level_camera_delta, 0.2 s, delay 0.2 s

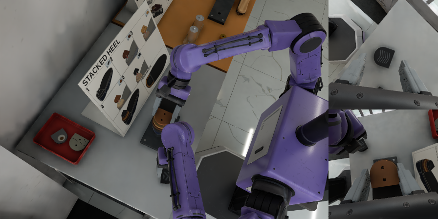R 95 757 342, -20 86 -48, -92 0 39, 55. L 131 873 183, 3 96 -28, -99 0 -11, 68. Base. Camera 940, 11 90 43, 99 -13 0

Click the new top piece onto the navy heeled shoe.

R500505500500500500490 L500500500 B500500500
